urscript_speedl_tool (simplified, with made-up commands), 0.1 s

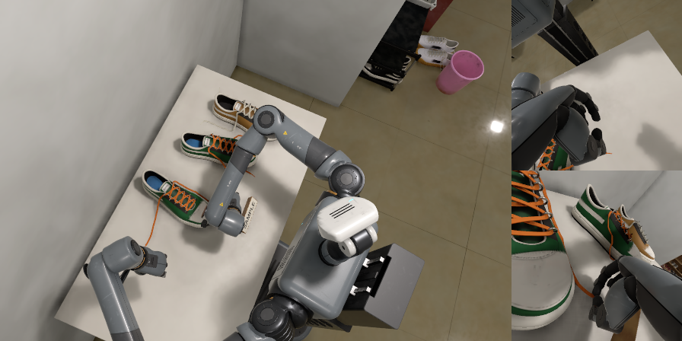R 48 1434 372, 0 100 0, 3 0 100, 0, tips 18 38 108, 24 51 109, 6 45 64, -14 43 57. L -192 1238 123, -37 93 4, -93 -37 4, 4, tips 18 -32 108, 25 -61 109, 6 -44 75, -13 -40 67. Base. Camera 1452, 10 93 34, 99 -11 0

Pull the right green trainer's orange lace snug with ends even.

right: speedl(in_tool([0.000, 0.000, 0.000, 0.00, 0.00, 0.00]), a=5)
right: rq_move(252)
right: set_thumb([0.000, -0.030, 0.005])
right: set_index([0.005, 0.035, 0.004])
right: set_middle([0.000, -0.010, 0.017])
right: set_ring([0.000, -0.007, 0.024])
left: speedl(in_tool([0.000, 0.000, 0.000, 0.00, 0.00, 0.00]), a=5)
left: rq_move(245)
left: set_thumb([0.000, 0.000, 0.000])
left: set_index([0.000, 0.000, 0.000])
left: set_middle([0.000, 0.000, 0.000])
left: set_ring([0.000, 0.000, 0.000])
set_base([0.000, 0.000, 0.00])
